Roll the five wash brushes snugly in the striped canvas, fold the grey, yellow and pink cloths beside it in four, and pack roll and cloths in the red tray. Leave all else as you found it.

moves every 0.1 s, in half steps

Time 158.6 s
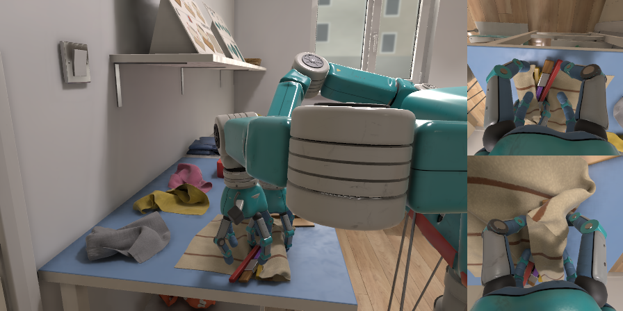C514 R524591415501600501557501418072t500458623i543500623m500543623r457500623e551501471 L508577383511599500422509438064t500539623i539500623m500461623r461500623e526517314

L491508496498488471500i499500500
Rr500500501 L493510497498488471500t500499500r501500500
Ri501500501 L495512496498488471500i499500500m500502500
L496510498500488471500t500495499i493500499m500507499r506500499
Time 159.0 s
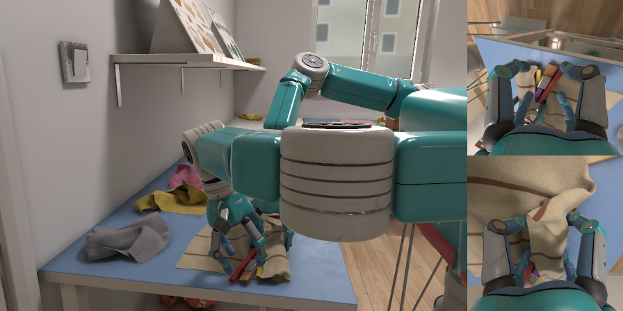C514 R524591415500600501557501418072t500458623i543500623m500543623r457500623e551501471 L507580382533595501431524432063t500538623i538500623m500462623r462500623e525522318

L496512498500488471500t500498500i498500500m500502500r502500500
L498512499498488471500t500496499i495500499m500505499r505500499
L500512500497488472500t500500501i501500500m500499500r500500501
L502512501498492479500
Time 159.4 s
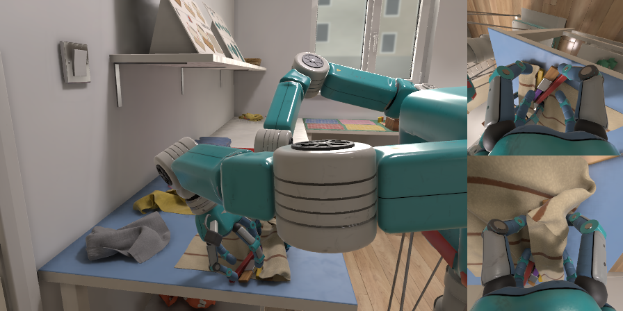C514 R524591415500600501557501418072t500458623i543500623m500543623r457500624e551501471 L507583382552586503444537426056t500535623i534500623m500466623r465500623e525527323

L503512499500496489500
Rr500500499 L504510500
L505510502500498500500t500500499
Ri500500501 L506506505
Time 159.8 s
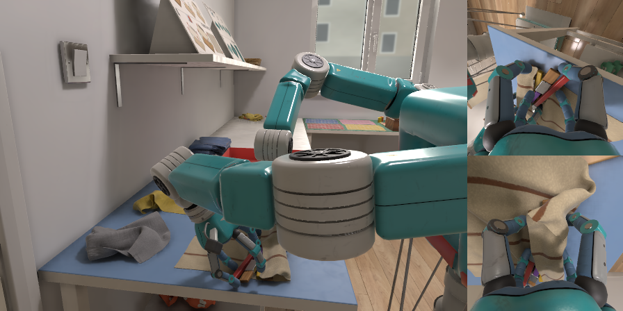C514 R524591415501600501557501418072t500458623i543500623m500543623r457500623e551501471 L508585382554584504446538425057t500536623i535500623m500465623r464500623e525530324

Ri500500501 L506502505
Ri500500501 L506498507
Ri501500500 L508496508
L508496508
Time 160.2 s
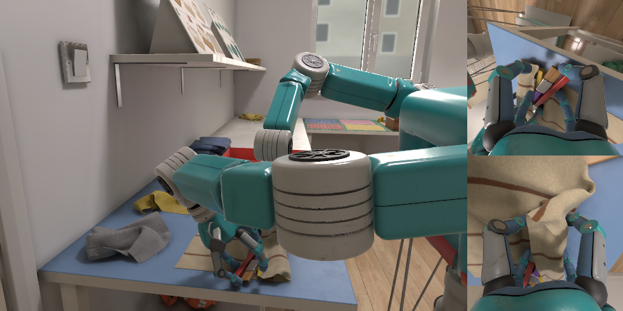C514 R524591415501600501557501418072t500458623i543500623m500543623r457500623e551501471 L509585384554584504446538425057t500536623i535500623m500465623r464500624e525530325

L506498505500498500500
Rr500500501 L506498507
Ri500500501 L508498508
L508496508
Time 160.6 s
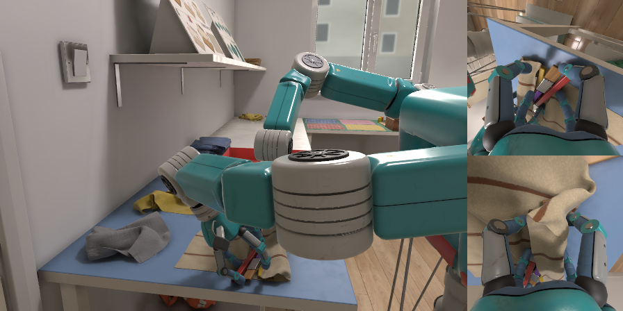C514 R524591415501600501557501418072t500458623i543500623m500543623r457500623e551501471 L511585385554584505447538424058t500536623i535500623m500465623r464500624e525530325

L508496506
L506498507t500499500
L506498507500498500500
hold
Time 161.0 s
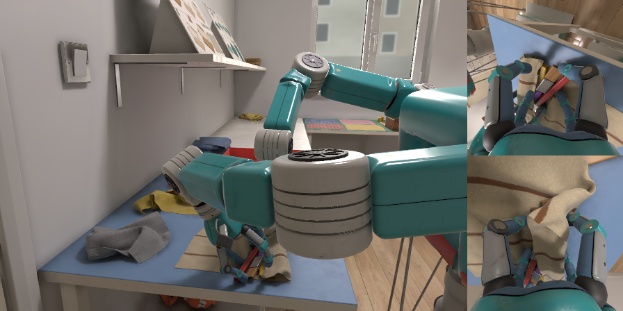C514 R524591415500600501557501418072t500458623i543500623m500543623r457500623e551501472 L512585387554584505447538424057t500535623i535500623m500465623r464500624e525530326

hold
hold
L504498502500504500500
L505498502500506500500
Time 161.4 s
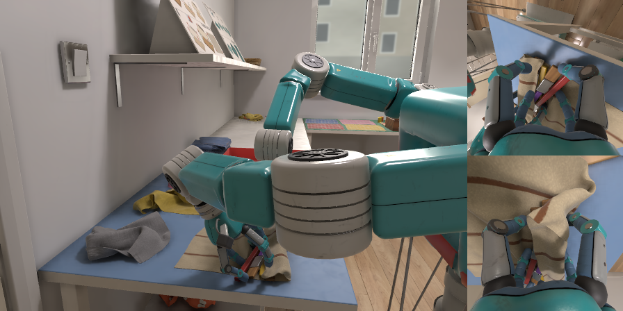C514 R524591415500600501557501418072t500458623i543500623m500543623r457500623e551501472 L512585387554584504446538425057t500535623i535500623m500465623r464500624e525530326

L506498505500506500500
L506498505500506500500
L506498505500506500500
L506498505500506500500t500500501r501500499
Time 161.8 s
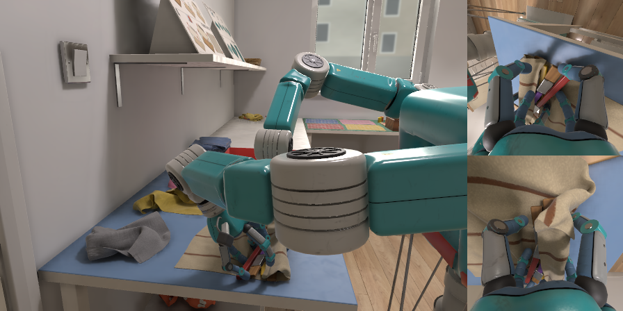C514 R524591415500600501557501418072t500458623i543500623m500543623r457500623e551501471 L513585388554584502443538427057t500535623i535500623m500465623r464500624e525530327

L508498506501506498500
L506498505501506498500
L506498505500506500500
L506498505500506500500r502500500
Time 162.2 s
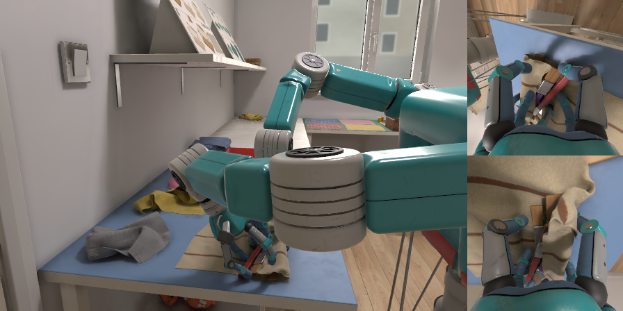C514 R524591415500600501557501418072t500458623i543500623m500543623r457500623e551501471 L514585389554584500440538430057t500535624i535500623m500465623r463500623e525530329

Ri499500500
Lr503500500
Lr504500500
hold
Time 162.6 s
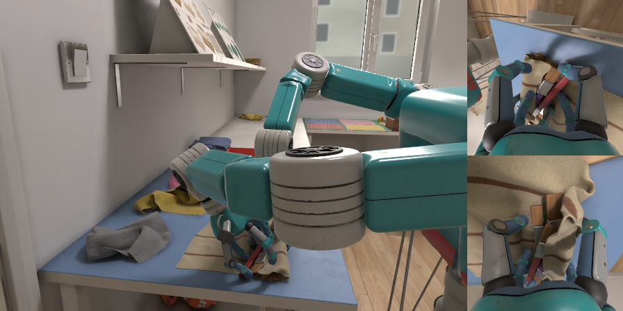C514 R524591415500600501557501418072t500458623i543500623m500543623r457500623e551501472 L514585389554584499440539430057t500535624i535500623m500465623r463500623e525530329

Lt500500499
Rr501500500 Lr505500500
Rt500504499i494500499m500494499r506500499
Rt500503500i497500500m500497500r503500500
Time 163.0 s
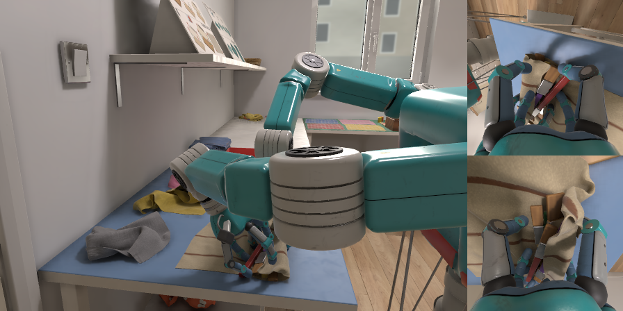C514 R524591415500600501557501418069t500459623i542500622m500541623r459500623e551501472 L514585389554584500440539430057t500535623i535500623m500465623r463500623e525530329

Rt500503500i495500500m500496500r504500500 Lr505500500
Rt500505499i491500499m500492499r508500499
Rt500501500i499500501m500499500r501500500 Lr506500499
R502502501t500504500i494500500m500494499r506500500
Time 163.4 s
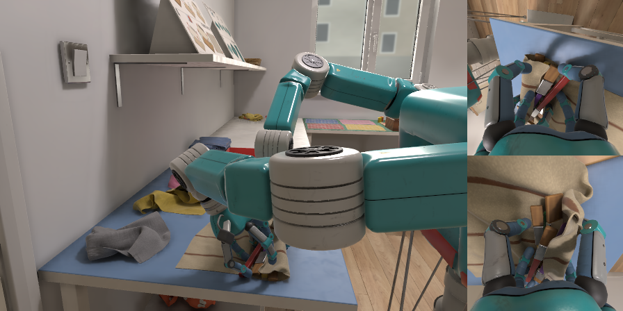C514 R524591415500600501557501418062t500463622i539500622m500538623r463500622e551501472 L514585389554584500440539430057t500535623i535500623m500465623r464500623e525530329

Rt500499501i498500501m500500501r500500501
Rt500502500i496500500m500495499r504500500
Rt500506499i490500499m500490498r510500498
Rt500507499i489500499m500488498r511500498 Lt500501501r506500499
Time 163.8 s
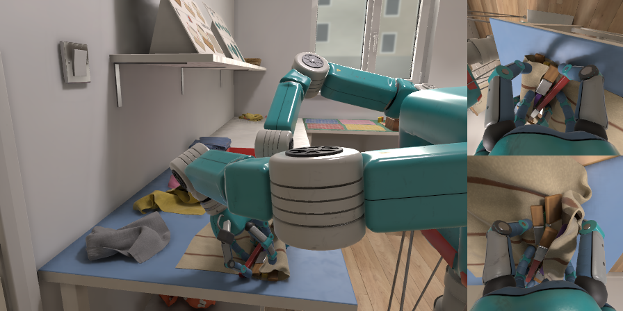C514 R524591415500600501557501418053t500467622i536500622m500533622r468500622e551501472 L514585389554584500440539430057t500535623i535500623m500465623r464500623e525530329

Rt500507498i489500498m500490498r510500498 L504498500500502500500
Rt500506499i490500499m500492499r507500499 L507498499500504500500r506500500
Rt500506499i491500499m500493499r506500499 L508500497
R502498501r506500499 L508500497500504500500
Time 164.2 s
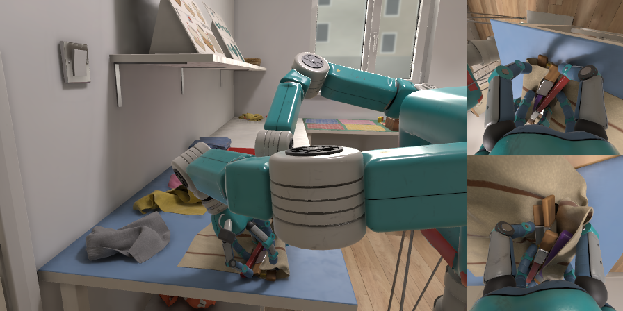C514 R524591415500600501557501418044t500471622i528500621m500528622r473500621e551501471 L515585389554584499439538431057t500535623i535500623m500465623r463500624e525530329

Rt500505499i494500499m500492498r507500499 L508500497500504500500r507500499
R500500500498498499500t500505499i494500499m500492498 L507500499499506497500
Rm500492498 L507500499r508500499
R502500501t500506499m500492498r508500498 L508500497500504500500
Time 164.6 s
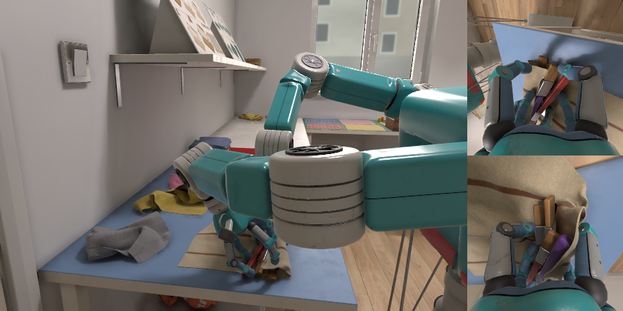C514 R524591415500600500558500419041t500472622i528500621m500526622r473500622e551501472 L516585389554584497437538432056t500535623i535500623m500465623r463500624e525530330

Ri493500499 L508500497500504500500r509500498
L506500496501504498500
R502500501m500492498r508500498 L507500499501504498500t500501500
L505498498500504500500
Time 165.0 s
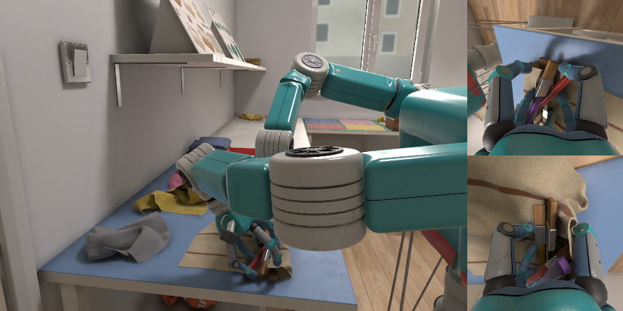C514 R524591415500600500558500419041t500472622i527500622m500526622r474500622e551501472 L517585388555584496436539434058t500536624i535500623m500465623r468500622e525530329

L505498498500504500500
L505496498500504500500r502500499
L505496498r501500500
L505496498500504500500
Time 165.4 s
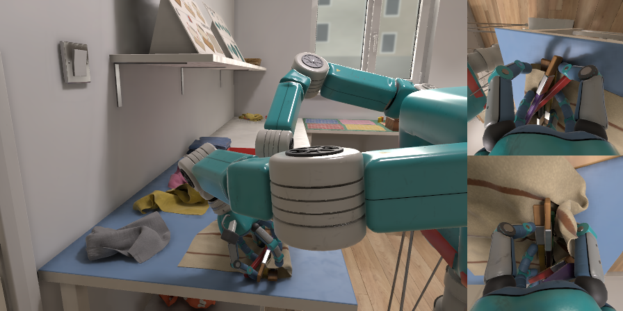C514 R524591415500600500558500419041t500472622i527500622m500526622r474500622e551501472 L518585388555584494434538435058t500536623i535500623m500465623r469500622e525530329

L505498498t500499499r500500501
L505498498500504500500
Lr499500500
hold
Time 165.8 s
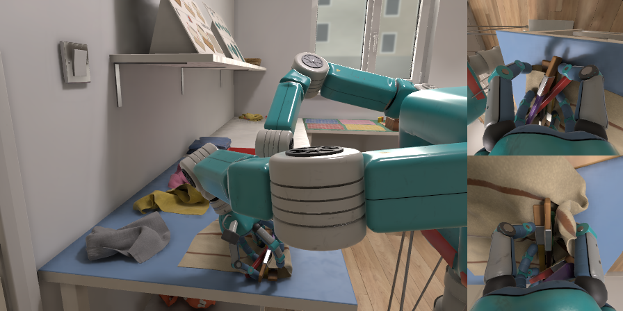C514 R524591415500600500558500419041t500472622i527500622m500526622r474500622e551501472 L518585388554584493433538437057t500535623i535500623m500465623r467500623e525530329

Lr499500500
hold
Lr499500500
Lt500500501r499500500
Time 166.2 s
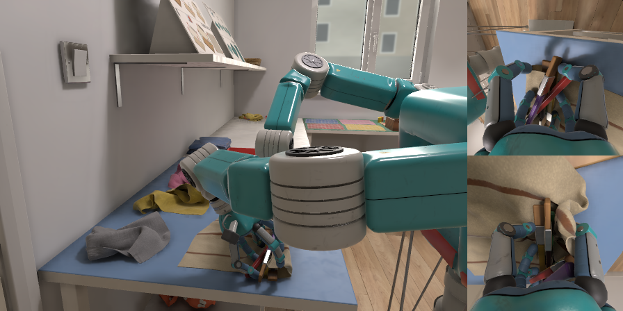C514 R524591415500600500558500419041t500472622i527500622m500526622r474500622e551501472 L518585388554584493433539437057t500535623i535500623m500465623r466500623e525530329

hold
hold
hold
hold
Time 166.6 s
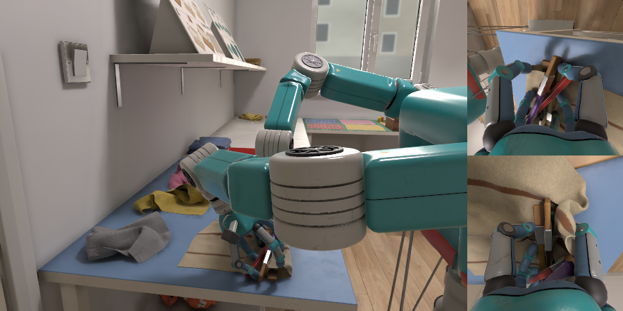C514 R524591415500600500558500419041t500472622i527500622m500526622r474500622e551501472 L518585388554584493433539437057t500535623i535500623m500465623r465500623e525530329

hold
hold
hold
hold
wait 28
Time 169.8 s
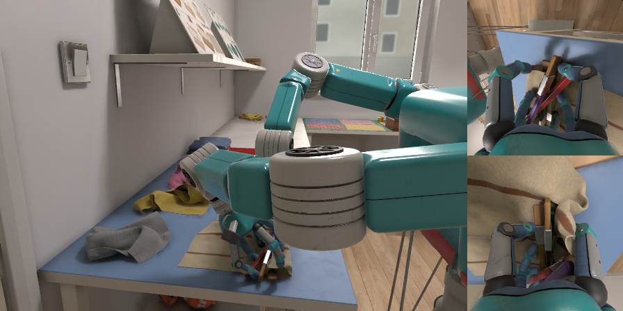C514 R524591415500600500558500419041t500472622i527500622m500526622r474500622e551501472 L518585388554584493433539437057t500535623i535500623m500465623r465500623e525530329

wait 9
R503500499
Rt500502499i497500499m500497499r503500499
R504500500t500498501i502500501m500503501r497500501
Rt500497501i504500501m500505501r495500501
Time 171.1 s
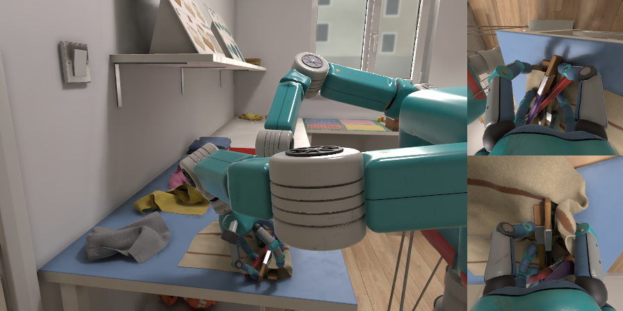C514 R524591415500600500558500419043t500471623i528500622m500527623r473500622e551501472 L518585388555584493433539437057t500535623i535500623m500465623r465500623e525530329

Rt500497501i504500501m500506501r494500501
R502500501t500497500i504500501
Rt500494500i507500501m500504500r493500501
Rt500494500i507500501r494500501
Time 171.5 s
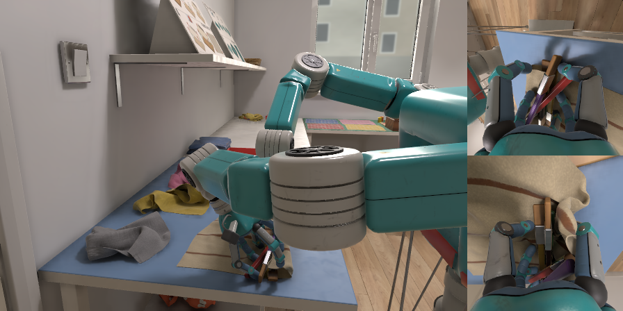C514 R524591414500600500558500419052t500467623i531500622m500533623r467500623e551501472 L518585388555584493433539437057t500535623i535500623m500465623r465500623e525530329

Rt500494500i507500501r494500501
Ri506500501
R504500502i508500501m500503500r493500500
Rt500501500
